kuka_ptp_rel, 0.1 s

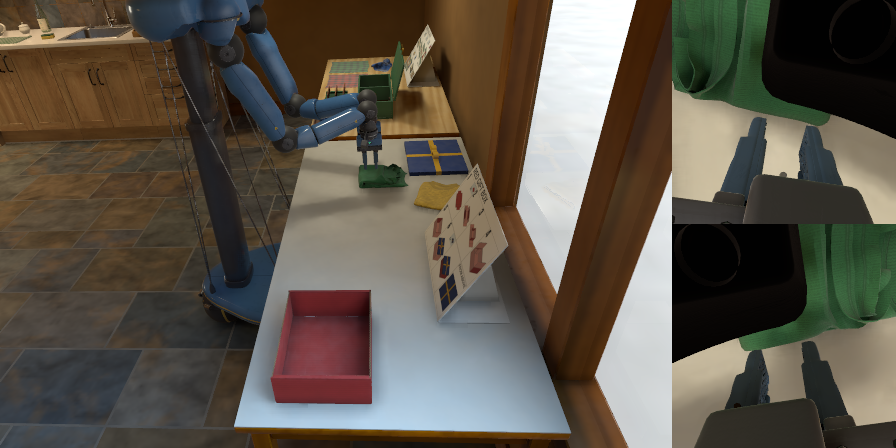R joints -20 18 87 -1 -104 -70, 526 -55 97, 4 0 -100, 100 0 4, 30. L joints -19 18 88 -1 -104 -71, 525 68 97, 4 0 -100, -100 -1 -4, 30. Torso joints 718. Base. Camera 528 -1739 974, -8 82 -56, 100 5 -6

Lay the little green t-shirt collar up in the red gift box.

R: PTP_REL {A1 -0.62, A2 -1.67, A3 1.62, A4 -0.32, A5 0.71, A6 0.55}
L: PTP_REL {A1 -0.89, A2 -1.97, A3 1.81, A4 -0.74, A5 1.05, A6 0.71}
